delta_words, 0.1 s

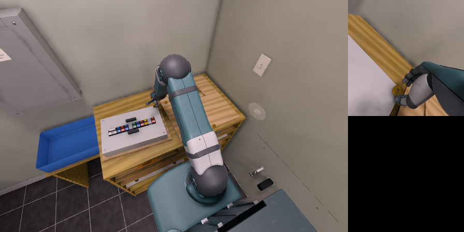R -133 762 666, 1 100 1, -39 0 92, 35, tips 15 22 124, 21 72 126, 4 72 125. Base. Head -24 54. Camera 870, 0 81 59, 100 0 0

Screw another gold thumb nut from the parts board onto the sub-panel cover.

R right 31 down 19 away 39 cw 4 open 1t500499500i500501500m500501500 B500500500 E500500
